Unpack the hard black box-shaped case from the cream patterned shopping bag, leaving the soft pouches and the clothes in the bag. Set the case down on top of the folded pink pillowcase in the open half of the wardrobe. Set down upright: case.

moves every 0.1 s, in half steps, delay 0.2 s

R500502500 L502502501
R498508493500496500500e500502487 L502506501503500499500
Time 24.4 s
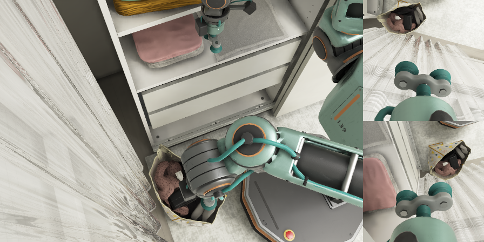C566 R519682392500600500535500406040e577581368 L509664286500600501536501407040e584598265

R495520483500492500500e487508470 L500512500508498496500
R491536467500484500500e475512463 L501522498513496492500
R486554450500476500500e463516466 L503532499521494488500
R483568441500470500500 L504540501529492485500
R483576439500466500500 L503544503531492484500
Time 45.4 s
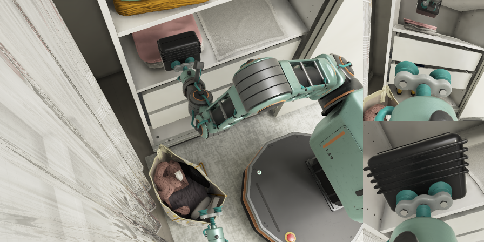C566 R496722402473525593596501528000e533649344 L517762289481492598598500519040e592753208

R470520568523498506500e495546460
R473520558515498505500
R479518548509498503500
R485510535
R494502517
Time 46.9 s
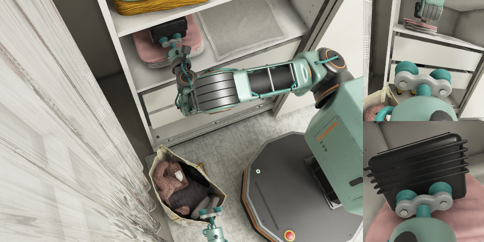C566 R486730432469500595595500531000e517673348 L517763289481492598598500519040e596753206

hold
hold
hold
L501502503
hold
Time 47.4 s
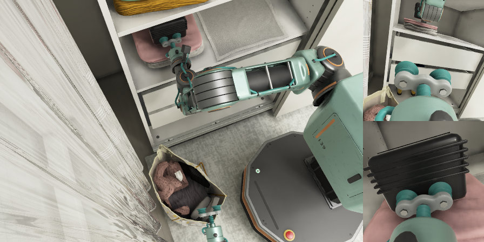C566 R486731433469500595595500531000e518673347 L516763290481492598598500519040e596753206

R498508506
R498512506
R499514504
R499512502
R500510500
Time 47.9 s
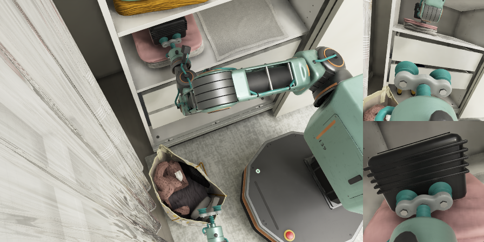C566 R486732433470500595595500530000e517674348 L516763290481492598598500519040e596753206

R501510498
R500512500
R499512502
R501512504
R501514503
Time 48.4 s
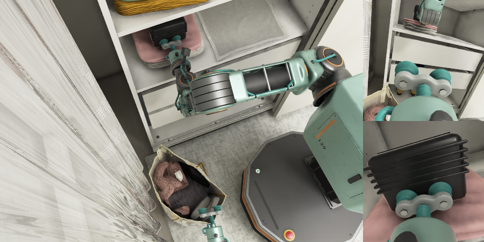C566 R485735433469500595595500531000e516677347 L516763290481492598598500519040e596753205

R500500500
hold
R499500502
R501502503
hold
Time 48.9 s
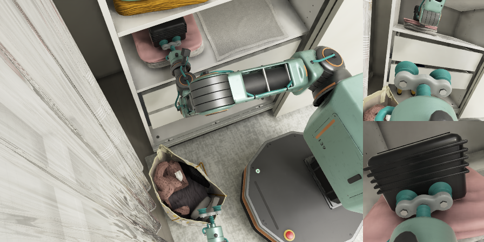C566 R485735433469500595595500531000e516677347 L516763290481492598598500519040e596753206

hold
R499502502500500500530
hold
hold
hold
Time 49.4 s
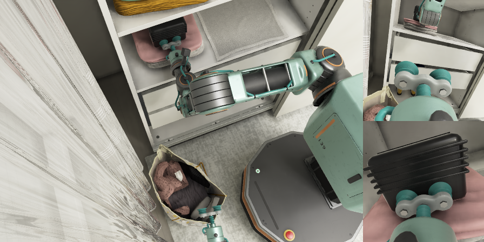C566 R485735433469500595595500531000e516677347 L516763290481492598598500519040e596753205

hold
R502502494
R504502489
R508500477
R513496462
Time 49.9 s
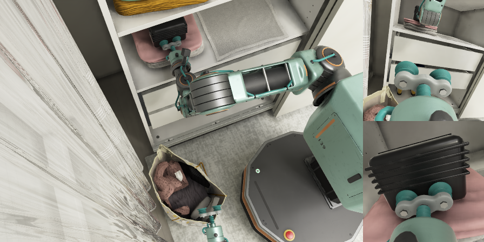C566 R486736433469500595595500531040e516677347 L516763290481492598598500519040e596753205

R521488440
R526484420
R530482411
R529482413
R523486430
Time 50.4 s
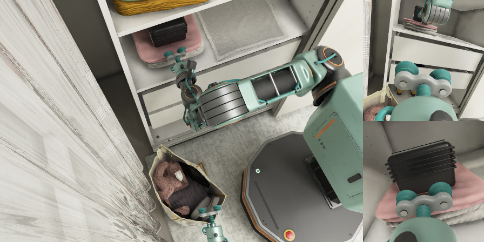C566 R491733417469500595595500531040e522674337 L516763290481492598598500519040e596753206

R516492455
R508498477
hold
R500502500
hold
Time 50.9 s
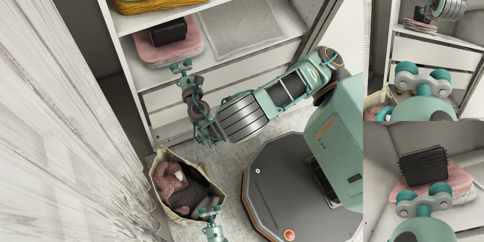C566 R495729404469500595595500531040e532669327 L516763290481492598598500519040e596753205

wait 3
R499498496
R501496492
hold
R501500498
hold
hold
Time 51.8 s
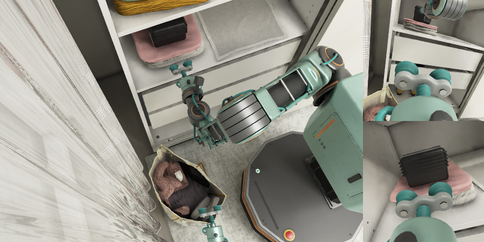C566 R495729402469500595595500531040e533668326 L516763290481492598598500519040e596753205

hold
hold
hold
hold
hold
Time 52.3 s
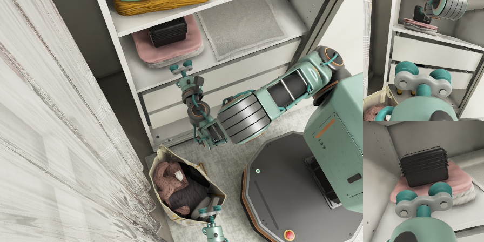C566 R495728402469500595595500531040e533668326 L516763290481492598598500519040e596753205

hold
hold
hold
hold
hold
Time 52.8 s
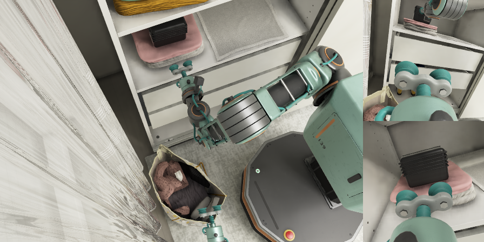C566 R495728402469500595595500531040e533668326 L516763290481492598598500519040e596753205

done
